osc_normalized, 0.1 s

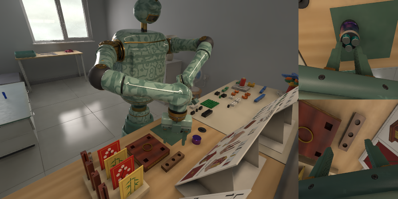R 555 -236 120, 0 0 -100, 77 64 0, 64. L 429 -35 95, -3 1 -100, -34 -94 1, 25. Base. Camera 824 -609 533, -67 59 -45, 66 76 1

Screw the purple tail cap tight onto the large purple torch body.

[0.000, 0.000, 0.000, 0.000, 0.000, 0.000, -0.16, 0.000, -0.001, 0.058, -0.035, 0.000, -0.035, 0.55, 0.000, 0.000, 0.000]
